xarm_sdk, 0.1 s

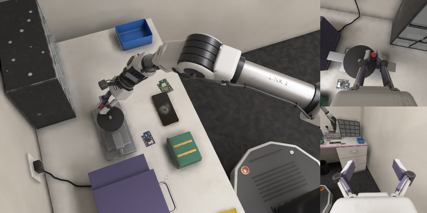R 621 -362 288, 47 88 -7, 88 -45 18, 96. L 466 795 148, -12 71 -70, 99 16 0, 15. Camera -69 810 1139, 42 -19 -89, -36 -93 3
right.set_servo_cartesian([621.2, -361.9, 288.2, 111.8, -79.1, 130.8])
right.set_gripper_position(850)
left.set_servo_cartesian([465.8, 794.7, 147.5, -179.7, -45.7, 99.1])
left.set_gripper_position(132)

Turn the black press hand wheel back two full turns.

right.set_servo_cartesian([620.7, -361.6, 288.6, 111.5, -79.0, 131.1])
left.set_servo_cartesian([447.8, 819.3, 147.5, -179.8, -45.9, 99.0])
left.set_gripper_position(105)
